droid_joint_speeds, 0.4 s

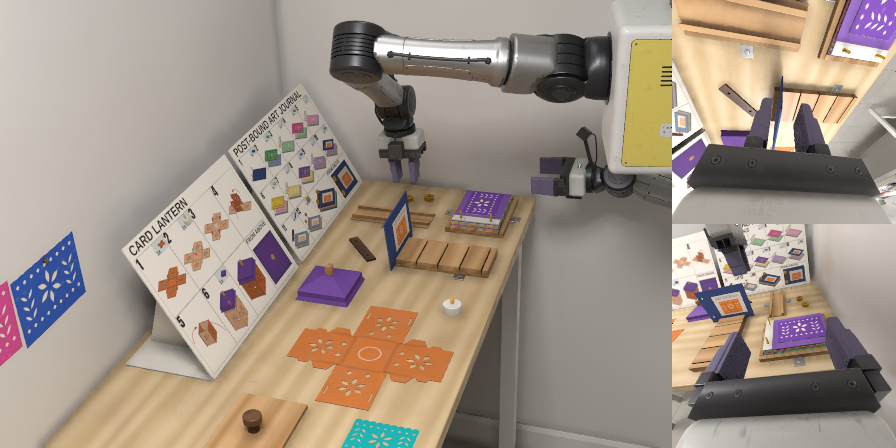R joints 16 2 -67 93 57 -15 139, 323 251 950, 21 97 -6, 98 -21 0, 94. L joints 38 102 -76 114 91 -53 -2, 270 551 975, -2 -10 -99, -22 -97 10, 30. Torso joints 447. Base. Camera -1720 342 1937, 86 16 -47, 15 -99 -6

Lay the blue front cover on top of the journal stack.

[0.00, 0.00, 0.00, 0.00, 0.00, 0.00, 0.00, 0.00, -0.03, -0.01, -0.04, -0.03, -0.01, 0.07, 0.02, 0.68, 0.000, 0.000, 0.000, 0.000]
